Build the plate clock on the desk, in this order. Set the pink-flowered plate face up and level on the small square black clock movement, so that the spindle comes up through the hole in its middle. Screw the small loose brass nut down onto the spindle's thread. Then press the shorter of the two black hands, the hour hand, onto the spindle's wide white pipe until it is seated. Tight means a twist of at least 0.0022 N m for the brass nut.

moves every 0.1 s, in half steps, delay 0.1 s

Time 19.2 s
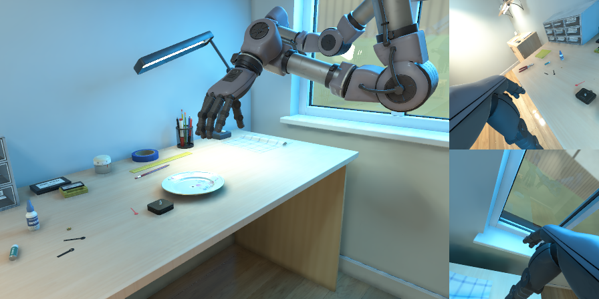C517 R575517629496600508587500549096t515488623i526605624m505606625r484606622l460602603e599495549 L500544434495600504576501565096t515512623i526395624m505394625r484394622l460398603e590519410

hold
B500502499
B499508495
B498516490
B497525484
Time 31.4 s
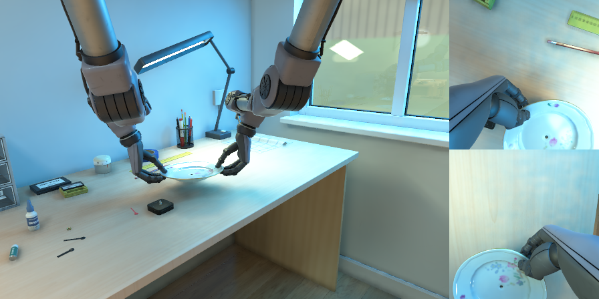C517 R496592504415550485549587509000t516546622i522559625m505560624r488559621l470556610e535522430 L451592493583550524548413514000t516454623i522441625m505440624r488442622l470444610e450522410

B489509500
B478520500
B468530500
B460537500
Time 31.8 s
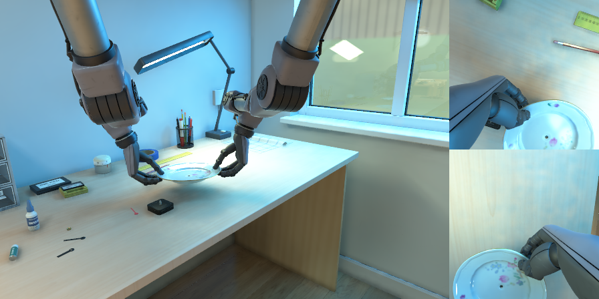C517 R493592497415550485549587509000t516546622i522559625m505560624r488559621l470556610e532522425 L448592487583550524548413514000t516454623i522441625m505440624r488442622l470444610e447522405

B456540500
B456539500
B460536500
Rt502509497i499490497 B468529500
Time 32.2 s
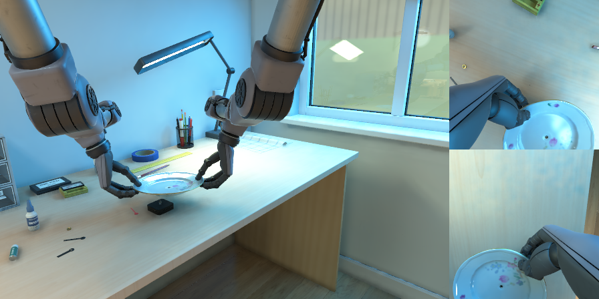C517 R480592475415549484549587509000t516546622i522559625m505560624r488559621l470556610e521522404 L436592464583550524548414514000t516454623i522441625m505440624r488442622l470444610e436522384

B478520499
B490509499
Ri499489496m500497499
hold
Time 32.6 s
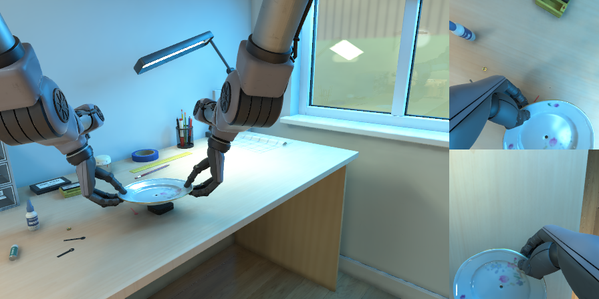C517 R475592465414550485549587508000t516546623i522559626m505560624r488559621l470556610e514522392 L430593455583550524548413514000t516454623i522440625m505440624r488442622l470444610e429522372

hold
hold
hold
hold
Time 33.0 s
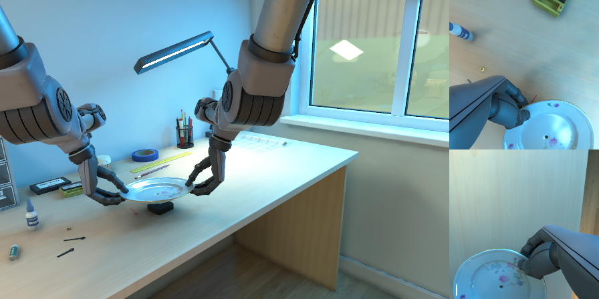C517 R476592466415550485549587509000t516545623i522559625m505560624r488559621l470556610e515522393 L431592456583550524548413514000t516454623i522440625m505440624r488442622l470444610e430522373

hold
R500502500 L500504500
R502506502502500500500 L502508502502500500500
R503510504504500500500 L503510504504500500500
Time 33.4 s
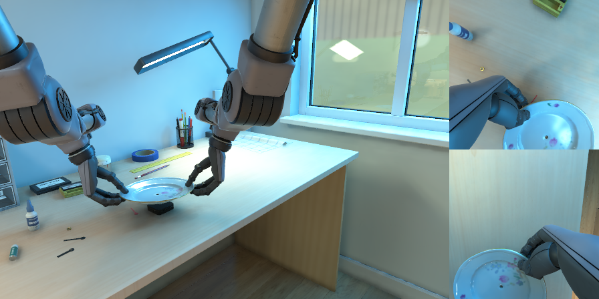C517 R476593466415550485549587509000t516545623i522559625m505560624r488559621l470556610e515522393 L431593456583550524548413514000t516454623i522440625m505440624r488442622l470444610e429522373

R503510504504500500500 L503510504504500500500
R504508502504500500500 L502510502504500500500
R502508502504500500500 L502510502504500500500
R502510502 L502512502
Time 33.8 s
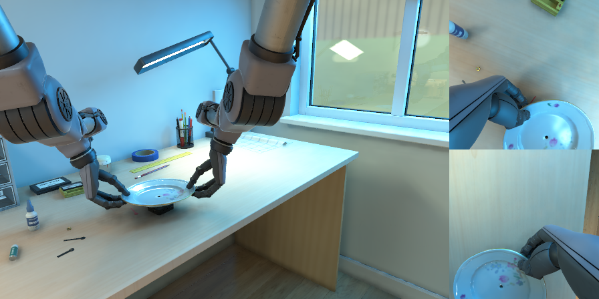C517 R476595467414550486548587511000t516545623i521559625m505560624r488559621l470556610e515522393 L432595457583550525548413511000t516454623i522440625m505440624r488442622l470444610e429521373

R502512502502500498500 L502510502
R500510502 L500510502
R500508500 L500508500502500500500
hold
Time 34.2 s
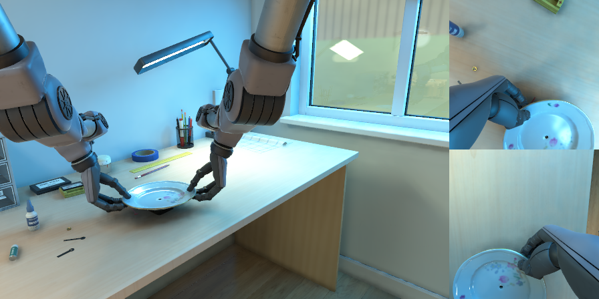C517 R477597467415550487549586512000t516545623i521559625m505560624r488559621l470556610e515522393 L432597457583549526548413511000t516454623i522440625m505440624r488442622l470444610e429521374

hold
hold
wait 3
R500500502t501510496 L500500502
R500502504 L500502504
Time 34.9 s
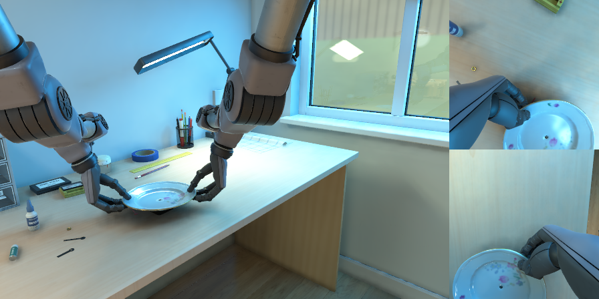C517 R477597467415550487549586512000t516545623i521559625m505560624r488559621l470556610e515521393 L432598457583549526548413510000t516454623i522440625m505440624r488442621l470444610e429521373

L500502504
R500502502 L500502502
R500506500 L500504500
R500506500 L500506500
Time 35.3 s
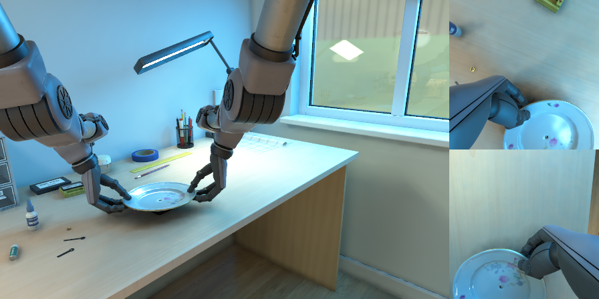C517 R477598468415550487549586512000t516545623i521559625m505560624r488559621l470556610e515521394 L432598457583549526548413510000t516454623i522441625m505440624r488442621l470444610e429521374

R500506500 L500508500
R500508498 L500510498
R500500498m500501500 L500498498
R500498496m500500501
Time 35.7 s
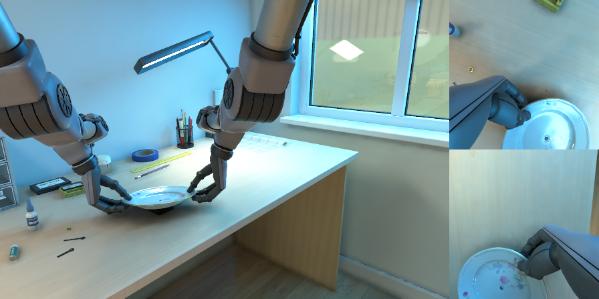C517 R477598468415550487549586512000t516544623i521558625m505558623r488558621l470556610e515521395 L432599458583549526548413510000t516455623i522441625m505442624r488444621l470444610e429520375

hold
Ri499491497m500498499
hold
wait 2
R500498498 L502500498
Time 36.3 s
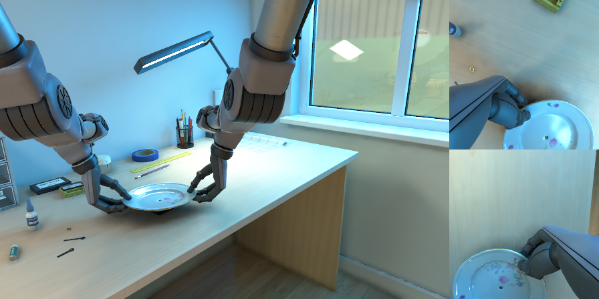C517 R477598468415550487549586512000t516545623i521558625m505559624r488558621l470556610e515521394 L432599457583549526548413510000t516455623i521441625m505441624r488443621l470444610e429521374

hold
R500504498 L502502498
R500506500 L500504500t502489496m500503499r500502499
R500506502 L500506502
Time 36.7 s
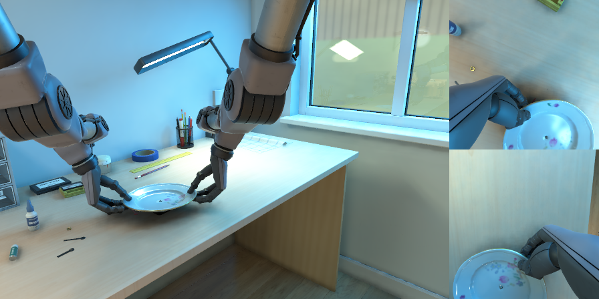C517 R477599467415550487549586512000t516545623i521559626m505559624r488558621l470556610e515521394 L432599457583549526548413510000t516455623i522441625m505441624r488443621l470444610e429521374

R500504502 L500506502
R500504500 L500504502
R498504500i499490497m500497499l500499500 L500504500
R498504500 L500504500
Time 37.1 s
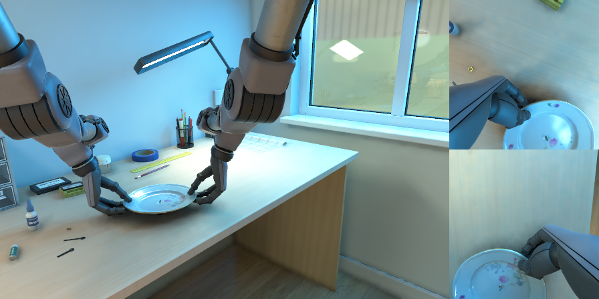C517 R477600467415550487549586512000t516545623i521559625m505559624r488559621l470556610e515521395 L432600457583549526548413510000t516455623i522441625m505441624r488442621l470444610e429520375

R500504500 L500504500
hold
R498498500 L500500498
hold
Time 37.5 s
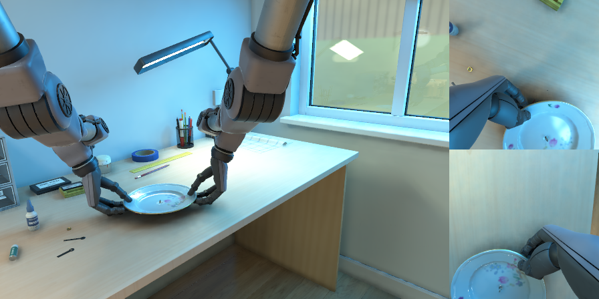C517 R477600468415550487549586512000t515545623i521558626m505559624r488558621l470555610e515521395 L432600457583549526548413510000t516455623i521442625m505441624r488443621l470444610e428520375

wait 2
R500500500
hold
R502500500t501505498i500495498m500498499 L500500500t501494498i500504499m500502499r500501500
R506500501t500501500i500499500m500499500 L494500499t500499500i500500501m500501500r500501500
R516500504t500499500i500501500m500501500r500501500l500501500 L484500496t500501500i500499500m500499500r500499500l500499500
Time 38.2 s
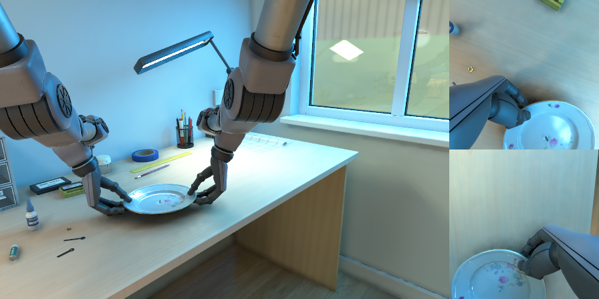C517 R477600468415550487549586512000t515544623i521558626m505559624r488558621l470555610e515521395 L432600457583549526548413510000t516456624i521441625m505441624r488442621l470444610e429520375

R529500508 L471500492m500499500
R541490507504500500500t500500499i500501500m500502500r500502500l500502500 L463494489t500500499i500498499m500498500r500498500l500498500
R548478502510500503500i500502500m500502500r500502500l500502500 L463486489m500498500r500498500l500498500
R549456492519500506500t500496500i500505500m500505500r500505500l499506500 L467474492t501502499i500495500m500495500r500495500l499495500
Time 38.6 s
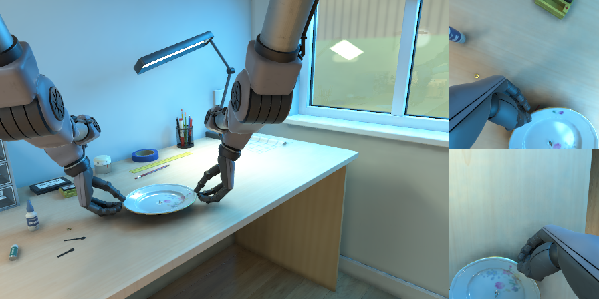C517 R483598469414550488549586514003t515542623i522559626m505560624r488560621l470557610e519522395 L426599456583549526549413510004t515459624i522440625m505440624r488441621l470442610e426521374

R550432488529500508500t500487501i501507500m500509501r499509501l498507500 L476460495t500512500i501492500m500491500r499492500l498491500
R551414482537500509500t500485501i501507500m500510501r499509501l499506500 L480450496t500515501i501491501m500491501r499491500l498491500
R551408480539500511500m500506501l499507500 L483448494i500495501r500495500l499493500
R549408480539500511500m500502500r500502500 L482448496i500499500m500498500
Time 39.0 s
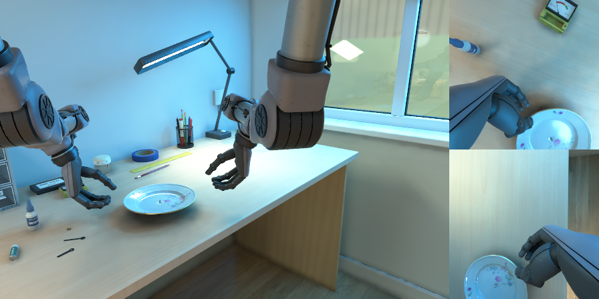C517 R494584467412548499545583533024t515530624i522567626m505570625r487569621l468564610e528529379 L421591454583550526549413510024t516470624i522431625m505430625r487432621l468433610e423523370

R546416484535500510500t500498500m500499500r500499500l499504500 L486454498t499503500m500501500
R536434486529500508500m500498500r500498500 L488462501i500501500m500502500
R525452491521500507500m500497500 L490472499i500501500m500502500
R513472496513500506500t500499500 L494484499
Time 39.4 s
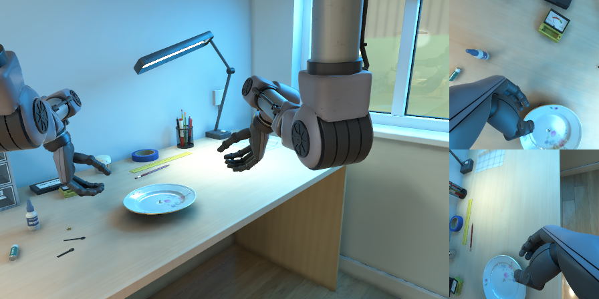C517 R502568464410542509540576551027t515527624i522568626m505570625r487569622l467569610e540531364 L418582454583549526549413510028t515474624i522431625m505431625r487432621l467431610e422524368

R506488499 L498494500m500501500
hold
hold
hold
Lt500501501i500498501m500501500
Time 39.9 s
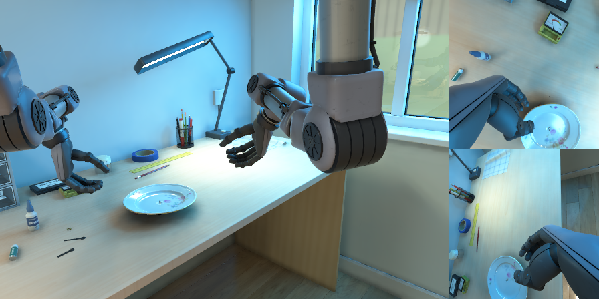C517 R503565463409540511539575554027t515526624i522568626m505568625r487568622l467569610e544531361 L418580454583549526548413510027t515474624i522432625m505432625r487432621l467431610e422524367

Lt500509502i501489503m500507496r500505498l500501499
Lt500522502i502476502m500521477r502521485l503514495
Lt500531499i503470499m500523461r502527467l506528480
Lt500528497i502475497m500512460r501521454l505529462
Lm500504473r500508465l502515461
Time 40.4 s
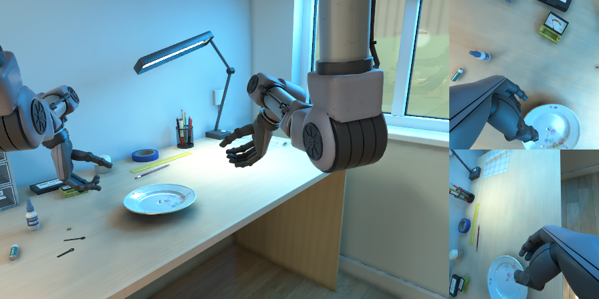C517 R503565463409540511539575554027t515526624i522568626m505568625r487568622l467569610e544531361 L418580454583549526548413510049t515495627i524409628m505453602r489453605l471447603e422524367

Ll500502475
Lr500501494l500500490
Lm500500499r500499495l500500495
Ll500500496
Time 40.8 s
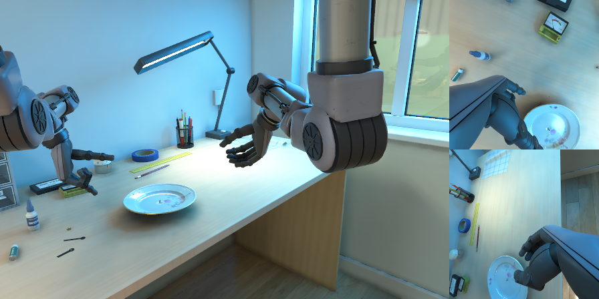C517 R503565463409540511539575554027t515526624i522568626m505568625r487568622l467569610e544531361 L418580454583549526548413510070t515511623i526397625m505457575r489461570l473462563e422524367

Lr500499498 B501496499
B505487497
B509475494
B513463491
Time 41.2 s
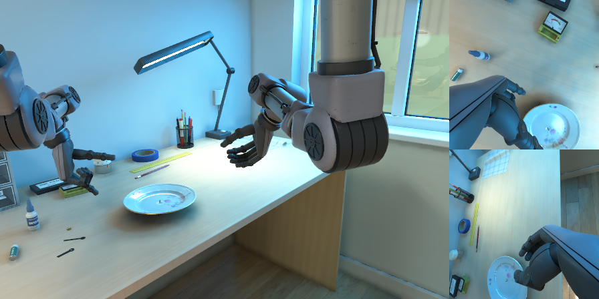C517 R505565464409540511539575554027t515526624i522568626m505568625r487568622l467569610e546531362 L419580455583550526549413510070t515512623i526397625m505457575r489460566l473462560e424524369

B516453489
B519445488
B521440486
B522438485
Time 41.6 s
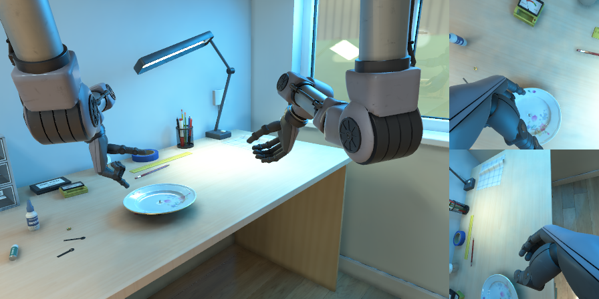C517 R526565474409540514541575553027t515526624i522568626m505568625r487568622l467569610e563531371 L440580467584549523549413508070t515512623i526397625m505457575r489460566l473462559e441524381

B522437485
B521440486
B519445487
L494500497 B516452489
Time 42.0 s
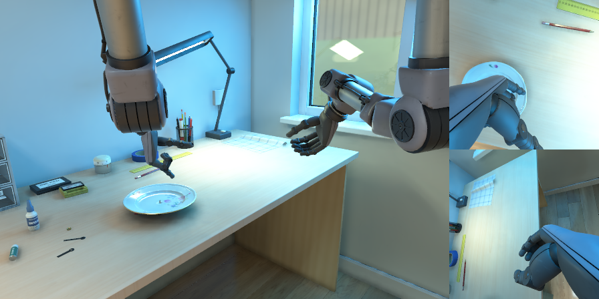C517 R556565487410540518543574551027t515526624i522568626m505568625r487568622l467569610e588531382 L470580484585549520549413506070t515512623i526397625m505457575r489460566l473462559e467524397

B513460491
B510472493
B506484496
hold
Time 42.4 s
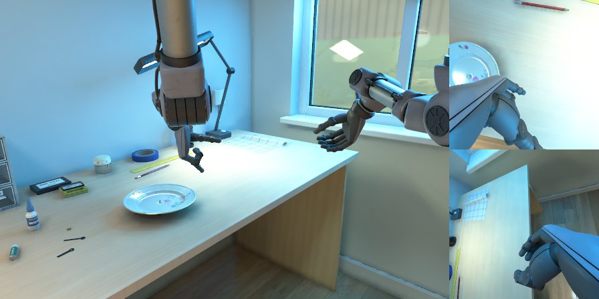C517 R576565495411540520544574550027t515526624i522568626m505568625r487568622l467569610e605531389 L490580494585549517549413505070t515512623i526397625m505457575r489460566l473462559e484524407

hold
hold
hold
hold
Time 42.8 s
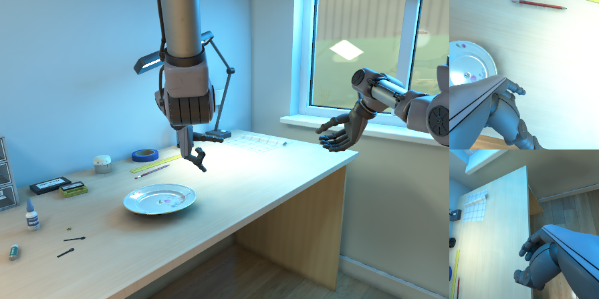C517 R577565495410540520544575550027t515526624i522568626m505568625r487568622l467569610e606531389 L490580494585549517549413505070t515512623i526397625m505457575r489460566l473462559e485524408

hold
hold
hold
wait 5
L485502490500498504500t500496501i500501500
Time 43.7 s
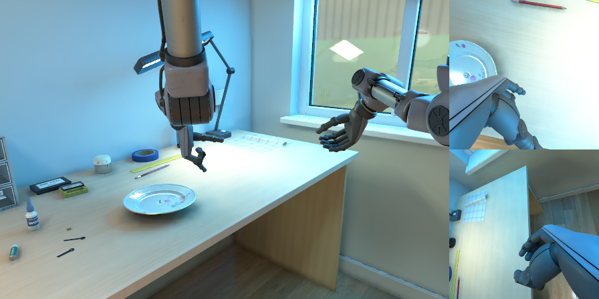C517 R577565495411540520544575550027t515526624i522568626m505568625r487568622l467569610e606531389 L490580495585549517549413505070t515512623i526397625m505457575r489460566l473462559e485524408

L468502478497494510500t501492501i500504500
L450506464494490515500t500489501i499506500
L437506456494488519500t500489500i499506499
L428508449493486521500t500490496i500506499
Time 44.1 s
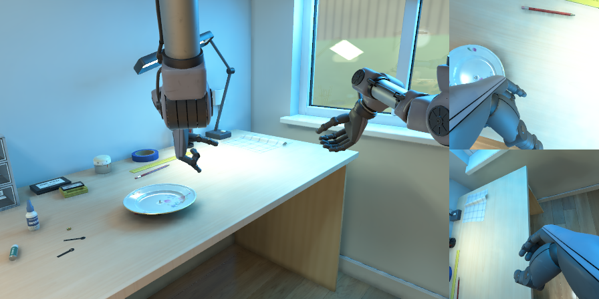C517 R577565495411540520544575550027t515526624i522568626m505568625r487568622l467569610e606531389 L484581491581555519554417509059t515504624i525403627m505457575r489460566l473462559e484526404

L420508444491484523500t500490491i499507497
L418508444489482525500t500490487i499508493
L416508443489482525500t500490488i499509489
L418508444489484525500t500490492i499509486
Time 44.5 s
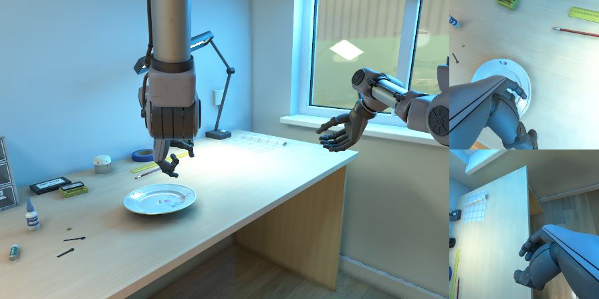C517 R577565495410540520544575550027t515526624i522568626m505568625r487568622l467569610e606531389 L468583479568569524566427520039t515489616i524414623m505457575r489460566l473462559e478528394

L417510441487484525500t500489497i499509491
L420510444487482525500i499509496
L420510446487482525500t500495500i499510499
L418510446485482526500i499511500
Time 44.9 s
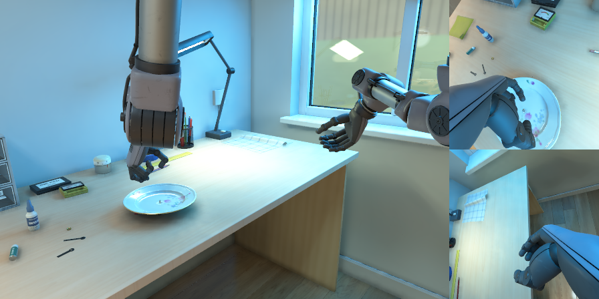C517 R577565495410540520544575550027t515526624i522568626m505568625r487568622l467569610e606531389 L450585468552582525574442535021t515477609i523426610m505457575r489460566l473462559e472529386

L416510443482482528500i499505500
L418510446482482528500i500504500
L418510446482482528500t500499500
L420512446481484526500t500498500
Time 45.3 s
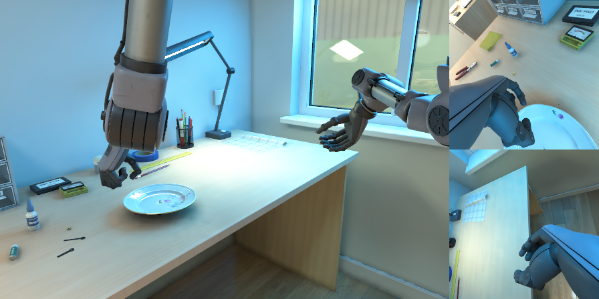C517 R577565495411540520544575550027t515526624i522568626m505568625r487568622l467569610e606531389 L431588456532593520578462550014t515475609i523435610m505457575r489460566l473462559e465528382

L420512446481484526500
L424512448481484526500t500498499i500503499m500500499r500500499
L427516451481482524500t500499500i500500499r500499500
L437522458481484520500t500500499i500500499r500500501
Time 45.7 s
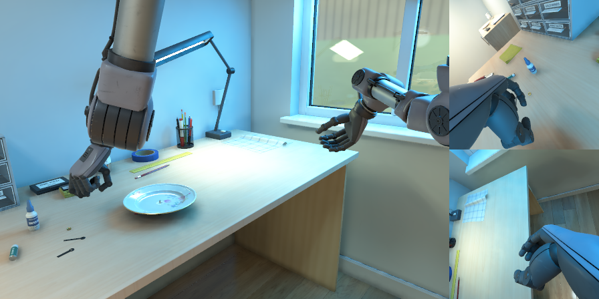C517 R577565495411540520544575550027t515526624i522568626m505568625r487568622l467569610e606531389 L414591444512599510576484563011t515473609i522437610m505457575r489460566l473462559e460527381

L448528467486488516500t500499500i500498500r500500501
L464538478491490509500
L476546483496492503500
L487544492500496502500t500499500
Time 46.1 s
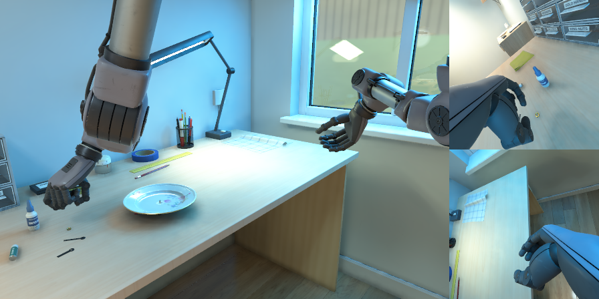C517 R577565495411540520544574550027t515526624i522568626m505568625r487568622l467569610e606531389 L402597436501600500570500571010t516472608i522437609m505457574r489460566l473462559e457526385

L493540495
L496524498500498500500
hold
hold
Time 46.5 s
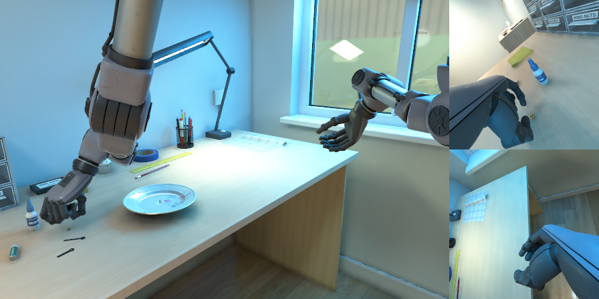C517 R577565495411540520544574550027t515526624i522568626m505568625r487568622l467569610e606531389 L400604435500600500568500573009t516471608i522436609m505457574r489460566l473462559e458525389

hold
hold
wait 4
L500512500502496500500
L500520500502494500500
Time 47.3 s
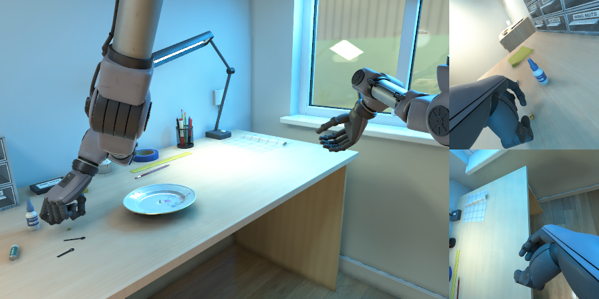C517 R577565495411540520544575550027t515526624i522568626m505568625r487568622l467569610e606531389 L400604435500600500568500573009t516471608i522436609m505457574r489460566l473462559e457525389

L500524500500496500500
L500520500
L500516500
L500512500
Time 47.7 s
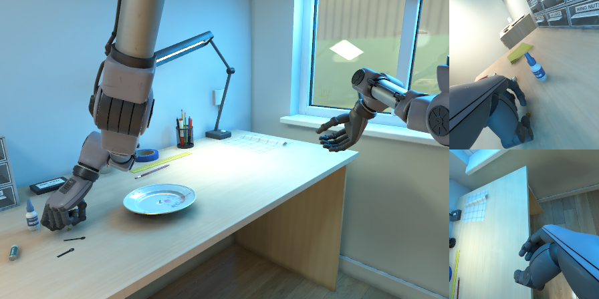C517 R577565495411540520544574550027t515526624i522568626m505568625r487568622l467569610e606531389 L400609435500600500566500575009t516471608i522436609m505457574r489460566l473462559e458524393

L500508500
L500506500
Li500500501
hold
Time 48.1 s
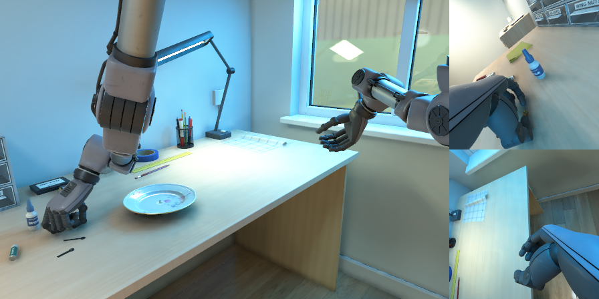C517 R577565495411540520544575550027t515526624i522568626m505568625r487568622l467569610e606531389 L400611435500600500566500575009t515471608i522437609m505457574r489460566l473462559e458524395

Lt500499500i500501500r500500499
Lt501496499i500503499m500500498r500500497l500500498
Lm500500497
Lm500500497r500500497l500500497
Lt500500501m500500497r500500497
Lt500501501i500499501m500500497r500500497l500500498
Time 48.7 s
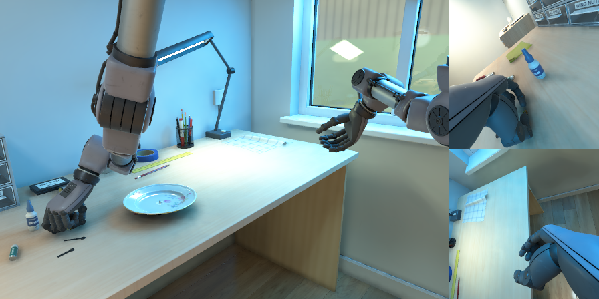C517 R577565495411540520544575550027t515526624i522568626m505568625r487568622l467569610e606531389 L400611435500600500566500575004t516467607i522439608m505457571r489460563l473462557e458524395

Lt500502501r500499498l500499498
Lm500499500r500499500l500499500
Li500498501m500500502r500500501l500500501
Lt499502501r500500502
Lm500500502r500500502l500501501
Lt500500501i500500501r500500502l500500501
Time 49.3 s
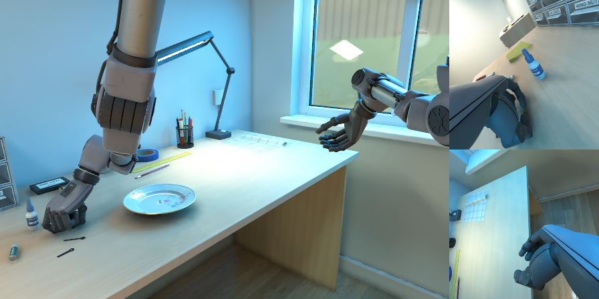C517 R577565495411540520544575550027t515526624i522568626m505568625r487568622l467569610e606531389 L400611435500600500566500575005t516468607i522439608m505456570r489459562l473462556e458524395

Lt500498500i500503500m500500499r500500499l500499500
Lt500497500m500500497r500500497l500499498
hold
Lt500498500i500502500m500500497r500500497l500500498
Lt500498500m500500497r500499498l500499498
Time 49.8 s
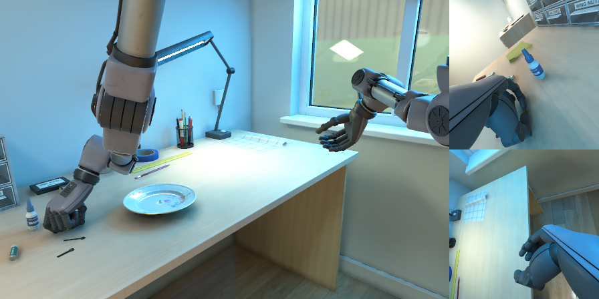C517 R577565495411540520544575550027t515526624i522568626m505568625r487568622l467569610e606531389 L400611435500600500566500575002t516465607i522442608m505456568r489459561l473461555e458524395

Lr500499498l500499498
Lt500498500i500502500m500499498
Lt500498500r500499499l500500499
hold
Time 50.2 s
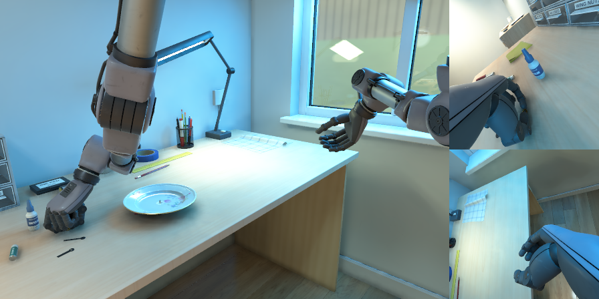C517 R577565495411540520544575550027t515526624i522568626m505568625r487568622l467569610e606531389 L400611435500600500566500575000t516464607i522443608m505456565r488458558l472460553e458524395

Lt500498500i500502500
L500500500
Lt500497500
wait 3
Li500503499
hold
hold
L500500498
L502496498
L502476500500496500500
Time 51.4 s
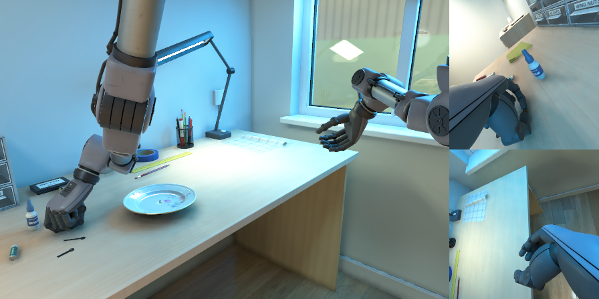C517 R577565495411540520544575550027t515526624i522568626m505568625r487568622l467569610e606531389 L400611435500600500566500575000t516463608i522444609m505455565r488457558l472460552e458524395

L506454503500494500500t501496498i500504498
L521432511500486500500
L542426519500480500500
L570446535500478500500
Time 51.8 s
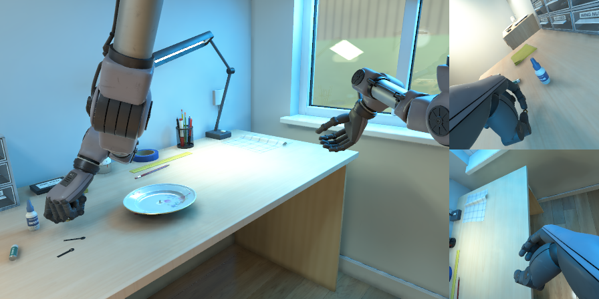C517 R577565495410540520544575550027t515526624i522568626m505568625r487568622l467569610e606531389 L402602435500600500562500578000t515463608i522444609m505455565r488457558l472460552e458525390

L591474545498476498500
L603492551498476498500
L605496551498478500500
L603500549500478500500
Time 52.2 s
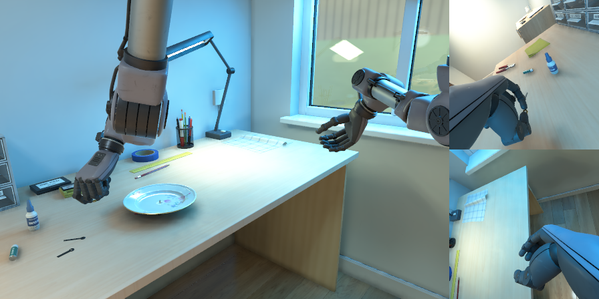C517 R577565495411540520544574550027t515526624i522568626m505568625r487568622l467569610e606531389 L419594444500600500548500588000t515463608i522444609m505455565r488457558l472460552e466526395

L601502549500478500500
L601504549500478500500
L593506546500480500500
L578510538500484498500
